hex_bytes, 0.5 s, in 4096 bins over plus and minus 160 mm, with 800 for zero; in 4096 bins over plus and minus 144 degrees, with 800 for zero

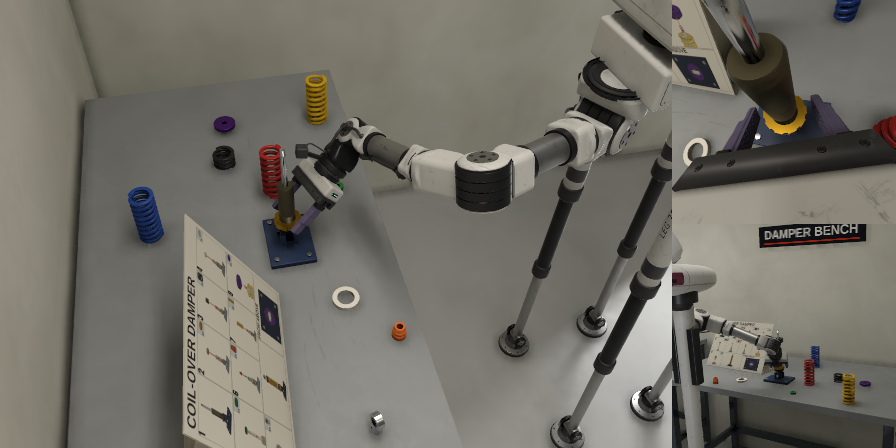R -104 1074 1023, -66 64 -40, -52 -1 85, 72. Base. Camera 1937, 0 73 68, 100 0 0

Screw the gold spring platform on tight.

7F08078089C0805692584800800800
